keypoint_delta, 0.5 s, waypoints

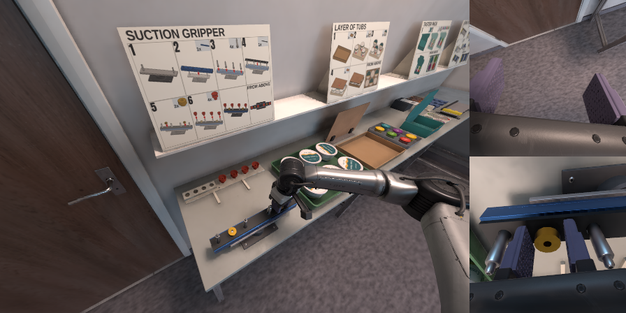R 174 534 324, 0 100 0, -83 0 -56, 37. L -471 265 -147, -21 79 58, 97 22 6, 94. Base. Head -24 42. Camera 635, 0 67 75, 100 0 0

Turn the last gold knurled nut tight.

R500500500463500486537500515 L500500500 B500500500 E500500
